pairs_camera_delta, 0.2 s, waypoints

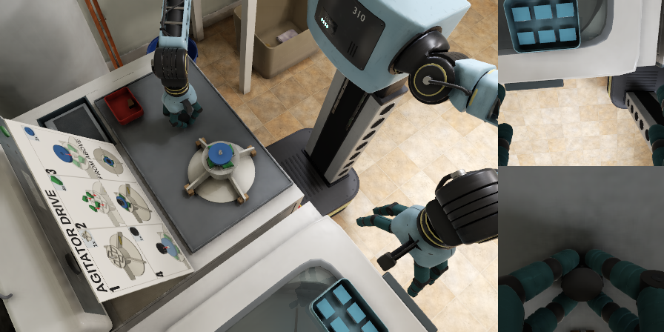R -183 -135 991, -4 43 90, 82 -51 28, 4, tips 19 -9 131, 19 11 131, -19 12 131, -19 -10 132. L 245 139 592, -4 42 90, -51 -79 35, 112, tips 19 66 131, 19 -66 131, -19 -66 131, -19 66 131. Base. Camera 882, 4 -43 -90

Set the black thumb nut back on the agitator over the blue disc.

R: position x=+1 y=-5 z=-11 rotation rx=+0.1 ry=+0.0 rz=+0.0 grip=-4 thumb thumb_x=+0 thumb_y=+12 thumb_z=-6 index index_x=+0 index_y=-21 index_z=-11 middle middle_x=+0 middle_y=-20 middle_z=-10 ring ring_x=+0 ring_y=+20 ring_z=-11 | L: position x=+0 y=+0 z=+0 rotation rx=-0.1 ry=+0.0 rz=+0.0 | base forward=+0 left=+0 turn_left=+0.0
